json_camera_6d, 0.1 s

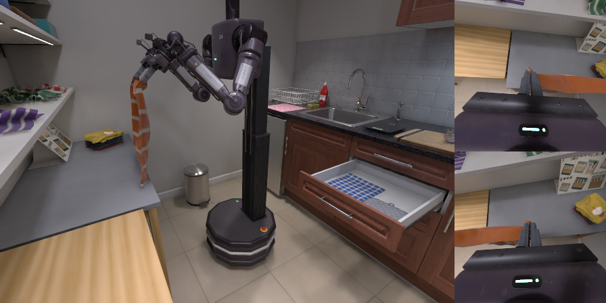R -480 -398 1152, -60 80 -4, -46 -30 84, 2. L -350 -301 919, -63 78 1, -46 -38 81, 2. Base. Camera 1356, -2 -92 -39
{"right": {"position": [-0.480, -0.398, 1.152], "rotation": [-0.653, -0.524, -0.547, -0.456, -0.305, 0.836], "gripper": 0.002}, "left": {"position": [-0.350, -0.301, 0.919], "rotation": [-0.629, -0.504, -0.591, -0.457, -0.375, 0.806], "gripper": 0.002}, "base": [0.000, 0.000, 0.000]}

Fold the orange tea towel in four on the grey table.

{"right": {"position": [-0.478, -0.399, 1.153], "rotation": [-0.651, -0.526, -0.547, -0.456, -0.305, 0.836], "gripper": 0.000}, "left": {"position": [-0.348, -0.302, 0.919], "rotation": [-0.628, -0.506, -0.591, -0.457, -0.375, 0.807], "gripper": 0.001}, "base": [0.000, 0.000, 0.000]}
